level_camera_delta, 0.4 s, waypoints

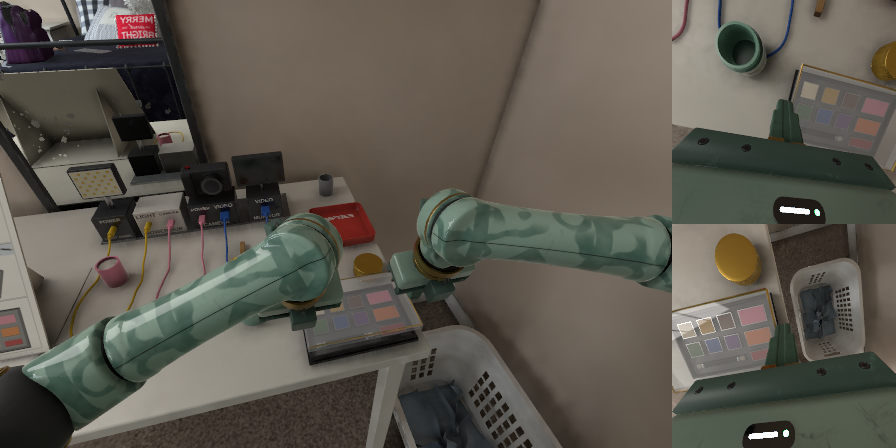R 133 433 355, -5 95 32, 97 -3 23, 0. L -62 431 308, -13 94 32, 97 4 25, 0. Base. Camera 489, 0 62 78, 100 0 0

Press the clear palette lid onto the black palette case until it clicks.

R490504494500498506500 L510500498502501498500 B500500500
